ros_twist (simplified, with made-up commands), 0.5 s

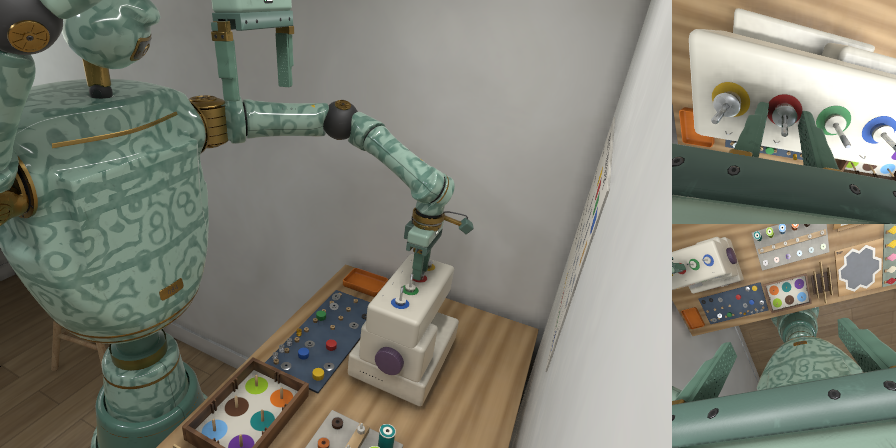R 382 11 712, 6 0 -100, 0 -100 0, 110. L 541 385 253, 0 -1 -100, 1 -100 1, 34. Base. Camera 801 -520 847, -42 78 -46, 87 50 4

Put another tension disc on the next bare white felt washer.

right_twist: {linear: {x: 0.000, y: 0.000, z: 0.000}, angular: {x: 0.00, y: 0.00, z: 0.00}}
right_gripper: {position: 0.110}
left_twist: {linear: {x: -0.035, y: -0.006, z: 0.117}, angular: {x: 0.00, y: 0.00, z: 0.00}}
left_gripper: {position: 0.034}
cmd_vel: {linear: {x: 0.000, y: 0.000}, angular: {z: 0.000}}
